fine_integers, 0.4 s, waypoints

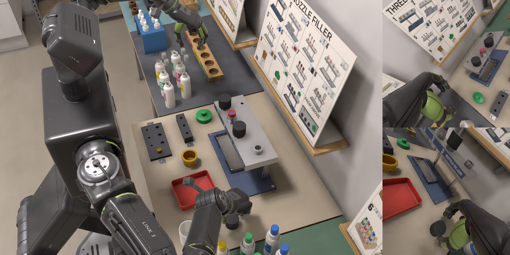R 360 -218 66, -1 0 -100, 86 50 -1, 50, tips 15 15 124, 24 79 125, 7 80 126, -10 40 66, -21 39 60. L 393 300 315, 0 0 -100, -92 39 0, 46, tips 16 -16 124, 24 -77 126, 6 -77 125, -10 -40 66, -21 -39 60. Base. Camera 126 -814 1151, 15 66 -74, 96 -27 -5
36003,-21762,6626,-15622,-27134,84,4958,1461,1481,12431,2364,7906,12537,669,7973,12553,-993,4015,6585,-2148,3926,5960,39291,30003,31522,17393,-26111,28,4589,1560,-1621,12414,2408,-7714,12575,582,-7706,12498,-985,-4001,6590,-2144,-3871,5986,0,0,0

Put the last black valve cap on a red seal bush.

36039,-21807,6592,-15618,-27121,82,4965,1473,1459,12433,2361,7888,12538,665,7977,12549,-997,4020,6575,-2125,3927,5961,39217,30306,31611,17915,-25763,-40,4608,1584,-1589,12411,2413,-7666,12574,592,-7748,12494,-989,-3996,6580,-2159,-3871,5958,35,67,0
